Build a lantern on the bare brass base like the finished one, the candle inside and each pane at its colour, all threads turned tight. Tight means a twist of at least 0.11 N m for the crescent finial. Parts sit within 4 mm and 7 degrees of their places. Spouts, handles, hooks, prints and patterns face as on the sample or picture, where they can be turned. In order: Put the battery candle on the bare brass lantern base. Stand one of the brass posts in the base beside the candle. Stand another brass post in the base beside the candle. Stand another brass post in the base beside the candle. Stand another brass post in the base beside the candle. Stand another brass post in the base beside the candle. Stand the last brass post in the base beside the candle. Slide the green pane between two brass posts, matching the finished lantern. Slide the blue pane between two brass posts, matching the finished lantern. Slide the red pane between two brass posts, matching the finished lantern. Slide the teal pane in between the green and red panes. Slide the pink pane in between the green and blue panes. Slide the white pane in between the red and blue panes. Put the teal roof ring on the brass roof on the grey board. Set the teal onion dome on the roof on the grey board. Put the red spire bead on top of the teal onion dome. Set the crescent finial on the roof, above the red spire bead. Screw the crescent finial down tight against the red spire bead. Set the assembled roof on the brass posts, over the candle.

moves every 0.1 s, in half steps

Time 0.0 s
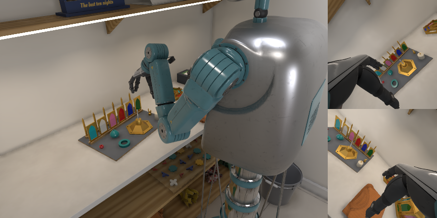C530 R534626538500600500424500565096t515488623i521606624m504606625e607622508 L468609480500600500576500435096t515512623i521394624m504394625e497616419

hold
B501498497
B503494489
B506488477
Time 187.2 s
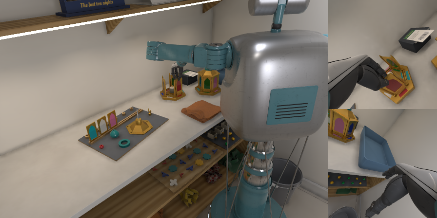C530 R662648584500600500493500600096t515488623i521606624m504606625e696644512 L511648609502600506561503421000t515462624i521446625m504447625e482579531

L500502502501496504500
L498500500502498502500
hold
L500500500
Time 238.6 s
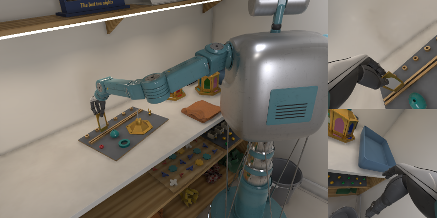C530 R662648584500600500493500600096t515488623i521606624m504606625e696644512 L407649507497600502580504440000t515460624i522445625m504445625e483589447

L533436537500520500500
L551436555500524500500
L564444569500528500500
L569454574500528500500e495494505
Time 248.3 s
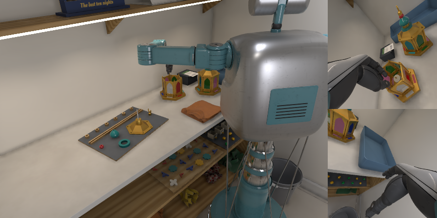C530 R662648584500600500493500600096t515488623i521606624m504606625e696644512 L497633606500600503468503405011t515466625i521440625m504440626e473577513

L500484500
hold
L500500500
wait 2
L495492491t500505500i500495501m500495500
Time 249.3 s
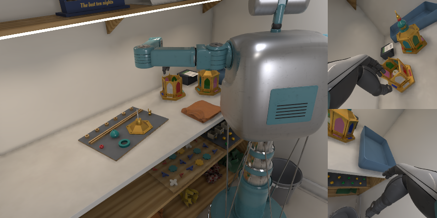C530 R662648584500600500493500600096t515488623i521606624m504606625e696644512 L491628594500600502468502405045t515483625i521423626m504423626e470576503

L452500405498500502500t500516500i500485500m500485500
L451506401t500510499
L450506403496500499500e503510404
L450508403e510514409
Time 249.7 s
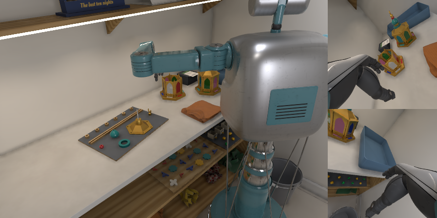C530 R662648584500600500493500600096t515488623i521606624m504606625e696644512 L480629573499600501469501405069t515495624i521411626m504411626e470577481

Re500498498 L452510405e516514411
L452512403498500500500e521512414
L452516403e527510419
L450518403496500501500e528510429
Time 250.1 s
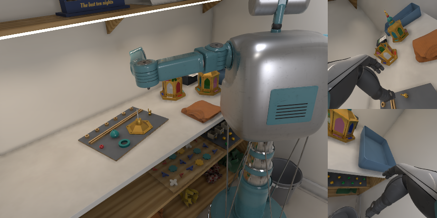C530 R662648583500600500493500600096t515488623i521606624m504606625e696644512 L470632551499600500469500405069t515495624i521411626m504411626e474580462

L450518405e531512435
L452518405e535512436
L450520405498498500500e534510444
L452520405496500499500e533512452
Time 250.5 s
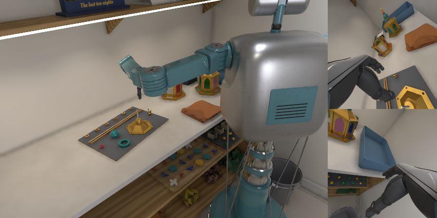C530 R662648584500600500493500600096t515488623i521606624m504606625e696644512 L459636531499600499469498405069t515495624i521411626m504411626e482583448

L452524405496500499500
L452528405
L452528407498500502500
L452532407
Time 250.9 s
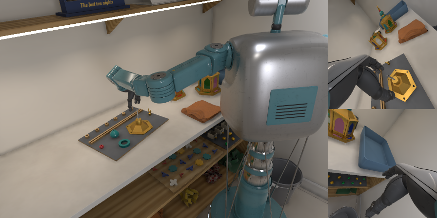C530 R662648584500600500493500600096t515488623i521606624m504606625e696644512 L449642510498600498469497405069t515495624i521411626m504411626e488586440

L453536409496500501500
L453540411
L455546413
L462560424
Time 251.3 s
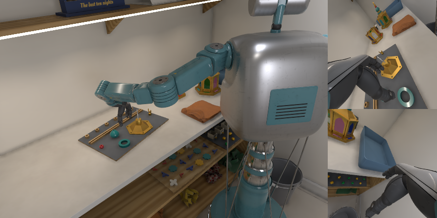C530 R662648584500600500493500600096t515488623i521606624m504606625e696644512 L439652490498600496469496405069t515495624i521411626m504411626e490589438

L469570441496498501500
L482576467
L495574489
L500554500
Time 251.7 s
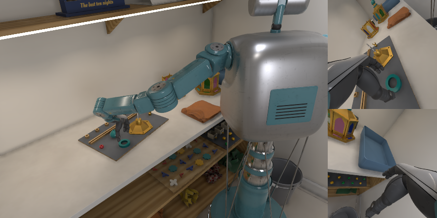C530 R662648584500600500493500600096t515488623i521606624m504606625e696644512 L436667484498600495470494405069t515495624i521411626m504411626e489596442

L500532502
L500516502
hold
hold
L500498500
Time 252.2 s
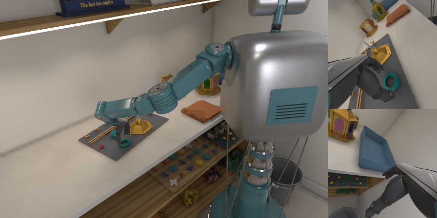C530 R662648584500600500493500600096t515488623i521606624m504606625e696644512 L436670485498600494470494405069t515495624i521411626m504411626e489598443

hold
hold
L500508500
L500516500502500498500
L500526500
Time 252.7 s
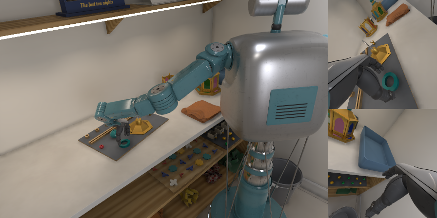C530 R662648584500600500493500600096t515488623i521606624m504606625e696644512 L436671484498600495470494405069t515495624i521411626m504411626e489599444

L502532500
L500526500
L500518500
hold
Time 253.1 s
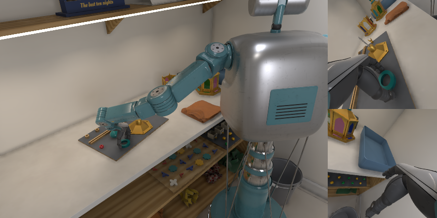C530 R662648584500600500493500600096t515488623i521606624m504606625e696644512 L436677485499600495470495405069t515495624i521411626m504411625e488602446

hold
hold
Lt500493500i500504500m500505500
hold
hold
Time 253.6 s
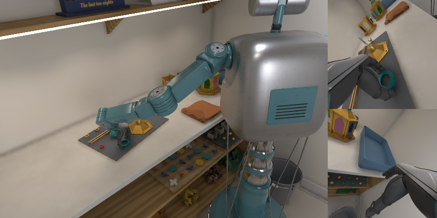C530 R662648584500600500493500600096t515488623i521606624m504606625e696644512 L436677485499600496470495405061t515490624i521414626m504415625e488603446

Lt500495500i500504500m500505500
Lt500496500m500505500
Lt500496500i500504500m500505500
Lt500496500i500504500m500505500
Lt500501500i500504500m501500500
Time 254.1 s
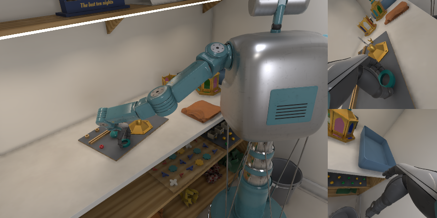C530 R662648584500600500493500600096t515488623i521606624m504606625e696644512 L436677485499600496470495405054t515487624i521416626m504419625e488603446

Li500505500m500499500
hold
Lt500499500i500500499m500501500
Lt500494500i500502500m500502500
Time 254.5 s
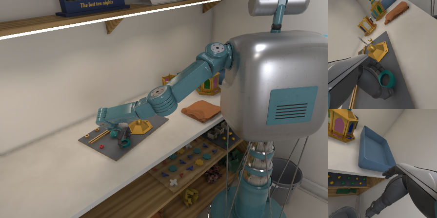C530 R662648584500600500493500600096t515488623i521606624m504606625e696644512 L436677485499600496470495405054t515488624i521419626m504419625e488603446

Lt501490499i500504499m500504499
Lt501488499i500506500
Lt501490499m500504499
Lt500490499i499508499m500505499
hold
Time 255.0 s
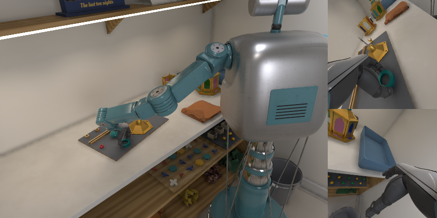C530 R662648584500600500493500600096t515488623i521606624m504606625e696644512 L436677485499600496470495405051t515485624i521419625m504420625e488603446

hold
L500488500
L500472500
L502446502
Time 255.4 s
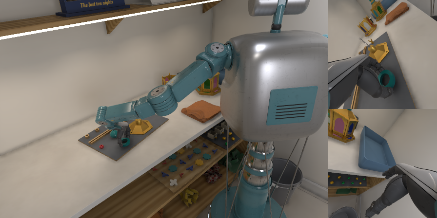C530 R662648584500600500493500600096t515488623i521606624m504606625e696644512 L436676484499600495470495405051t515486624i521419625m504420625e489601445

L503422508
L509410525
L517410541
L525418556
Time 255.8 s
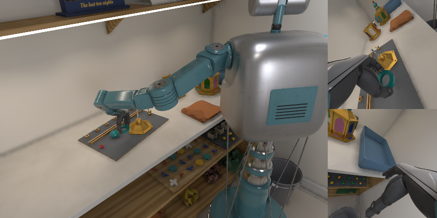C530 R662648584500600500493500600096t515488623i521606624m504606625e696644512 L438659488498600495470495405051t515486624i521419625m504420625e490592440

L530426566
L532436577
L535446583
L537462586
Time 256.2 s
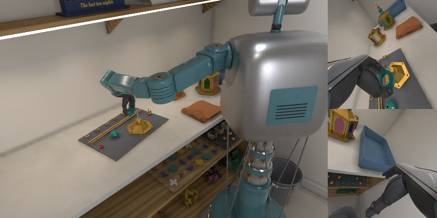C530 R662648584500600500493500600096t515488623i521606624m504606625e696644512 L445642506498600495470495405051t515486624i521419625m504420625e488586440

L536478581
L526504564
L517528541
L508534519
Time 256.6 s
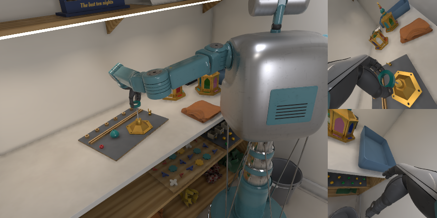C530 R662648584500600500493500600096t515488623i521606624m504606625e696644512 L451642519499600495470495405051t515486624i521419625m504420625e484584444

L503526504500502500500
L500514500i500506500
L500504500500500500500
hold
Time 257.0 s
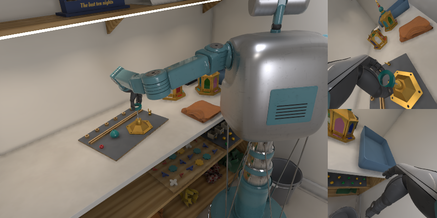C530 R662648584500600500493500600096t515488623i521606624m504606625e696644512 L451646520499600495469495405051t515485624i521419625m504420625e484585445

hold
hold
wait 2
L500512500
L502524500498500498500
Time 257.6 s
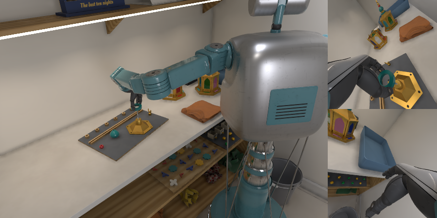C530 R662648584500600500493500600096t515488623i521606624m504606625e696644512 L451646520499600495469495405051t515486624i521419625m504420625e484585445

L502536500
L500544500
L500546500
L500544500
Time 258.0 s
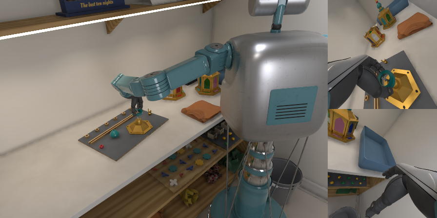C530 R662648584500600500493500600096t515488623i521606624m504606625e696644512 L452655520500600494469494405051t515485624i521419625m504420625e483587447

L500536500
L500526500
L500512500
L500504500
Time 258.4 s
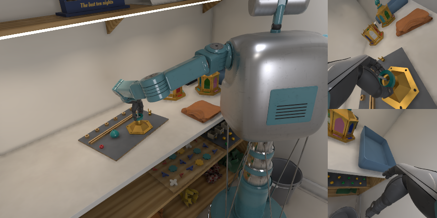C530 R662648584500600500493500600096t515488623i521606624m504606625e696644512 L452662520500600494469494405051t515486624i521419625m504420625e482589448

hold
Lt499489499m501504500
hold
hold
hold
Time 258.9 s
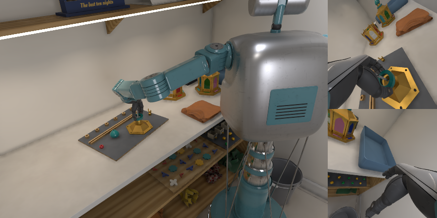C530 R662648584500600500493500600096t515488623i521606624m504606625e696644512 L452662520500600494469494405051t514485624i521419625m504420625e482589448

L502504500
L502510500
L500512502502500502500e504514499
L500510502e504514499
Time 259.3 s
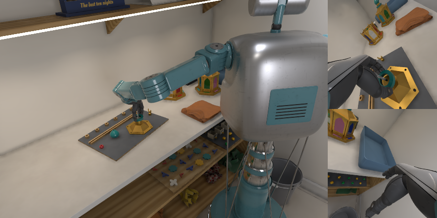C530 R662648584500600500493500600096t515488623i521606624m504606625e696644512 L452663520499600495469494405051t514485624i521419625m504420626e483590448

L500508500500500500500e500504502
L500506498t502490499m500505499
L500504500
L500502500
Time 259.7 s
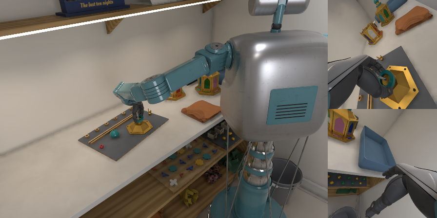C530 R662648584500600500493500600096t515488623i521606624m504606625e696644512 L452665520499600495469494405051t514485624i521419625m504420625e483591449

hold
hold
L500508500
L500516500
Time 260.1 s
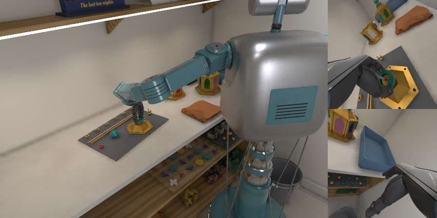C530 R662648584500600500493500600096t515488623i521606624m504606625e696644512 L452665520499600495469495405051t515486624i521419625m504420625e483591449

L500518500
L500518500
L500514500
L500510500
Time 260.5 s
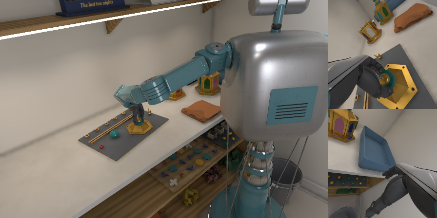C530 R662648584500600500493500600096t515488623i521606624m504606625e696644512 L452669520499600495469494405051t515486624i521419625m504420625e482593450

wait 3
Lt500495500i500503500m500502500
Lt500499500i500501500m500501500
Lt500501500i500499500m500499500
Lt500501500i500498500m500498500
Lt500502500i500497500m500497500
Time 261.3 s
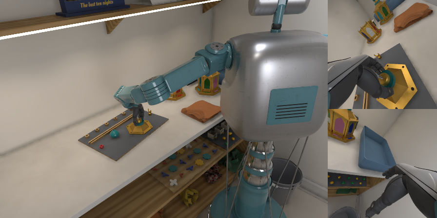C530 R662648584500600500493500600096t515488623i521606624m504606625e696644512 L452670520499600495469494405053t515487624i521418625m504419626e482593450

Lt500503500i500497500m500497500
Lt500506500i500495500m500495500
Li500497500
hold
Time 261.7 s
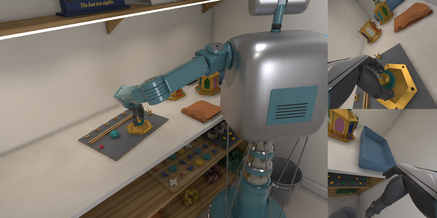C530 R662648584500600500493500600096t515488623i521606624m504606625e696644512 L452670520499600495469494405063t515492625i521413625m504414626e482593450

hold
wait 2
L500488500t500498500i500501500m500501500
L500472500t500494500i499504500m500502500
L500446500t500499500i500501500m500501500
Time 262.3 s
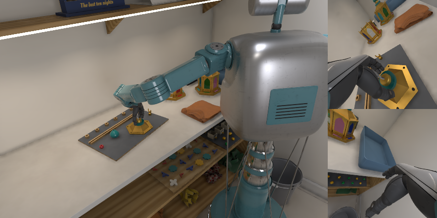C530 R662648584500600500493500600096t515488623i521606624m504606625e696644512 L452668520499600495469494405064t515493625i521413625m504414626e482592449

L500422500t500495500i500503500m500502500
L500408500t500501500i500501500m500501500
L498408498
L485422492500494500500
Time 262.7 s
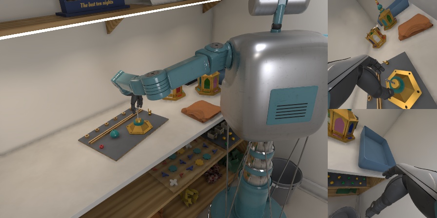C530 R662648584500600500493500600096t515488623i521606624m504606625e696644512 L452651520499600495469495405058t515489625i521416625m504415626e484585445

L466444481502488498500i500499500
L440476468502482498500e502508498
L419504455502480500500
L413526452504478501500
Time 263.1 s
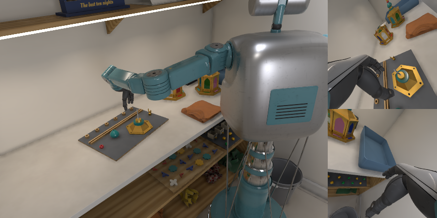C530 R662648584500600500493500600096t515488623i521606624m504606625e696644512 L440642514500600496481496402060t515490625i521416625m504416626e484585445

L417542455504478501500
L425558460504478501500
L436570465502478500500
L457572474502482502500
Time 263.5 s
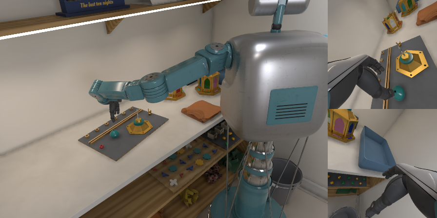C530 R662648584500600500493500600096t515488623i521606624m504606625e696644512 L424654505501600499497499400060t515491625i521416625m504416626e481591451

L476566487502486502500
L491550495500492502500
L498532498
L500516500
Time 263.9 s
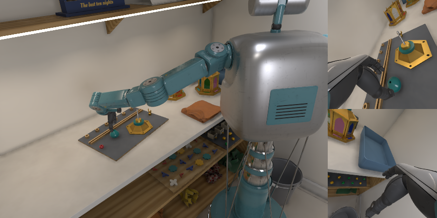C530 R662648584500600500493500600096t515488623i521606624m504606625e696644512 L421664503500600500504500400060t515491625i521416625m504416626e481596454

L500504500
hold
hold
hold
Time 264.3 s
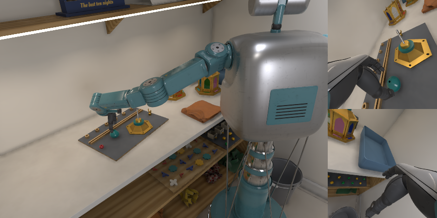C530 R662648584500600500493500600096t515488623i521606624m504606625e696644512 L421665503500600500504500400060t515491625i521416625m504416626e481597454

L502512498500498500500
L502524498
L502536498
L500544500
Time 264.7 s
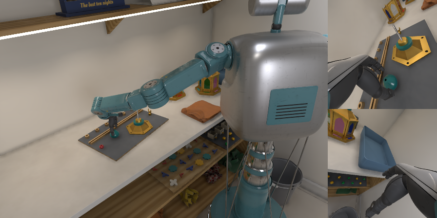C530 R662648584500600500493500600096t515488623i521606624m504606625e696644512 L421671503500600500505500400060t515491625i521415625m504416626e481599455

L500538500
L500526500
L500512500
hold
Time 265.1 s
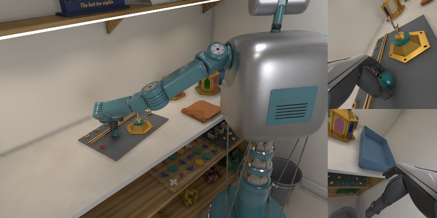C530 R662648584500600500493500600096t515488623i521606624m504606625e696644512 L421676503500600500505500400060t515491625i521415625m504416626e481603458

L500500500
hold
Lt500498500i500503500m500503500
Lt500496500i500505500m500505500
Lm500505500
Lt500496500i500505500m500505500
Lt500496500i500505500m500506500
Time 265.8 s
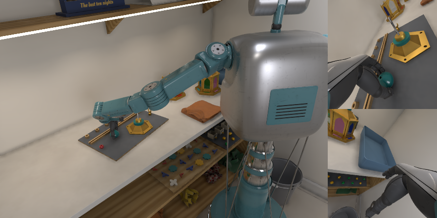C530 R662648584500600500493500600096t515488623i521606624m504606625e696644512 L421676503500600500505500400052t515487625i521420625m504420626e481603458

Lt500496500i500505500m500506500
Lt500496500i500505500m500506500
Lt500501500i500505500m500506500
Lt500498500i500501500m500501500
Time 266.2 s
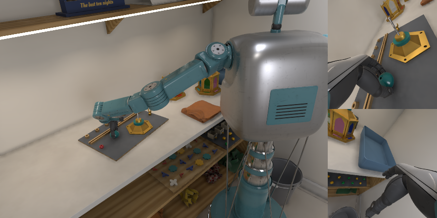C530 R662648584500600500493500600096t515488623i521606624m504606625e696644512 L421676503500600500505500400044t515486625i521426626m504427626e481603458

Lt500493499i500502499m500501499
Lt501488498i500504499m500501499
Lt501488498i500505499m500503498
Lt501489499i500507499m500505499
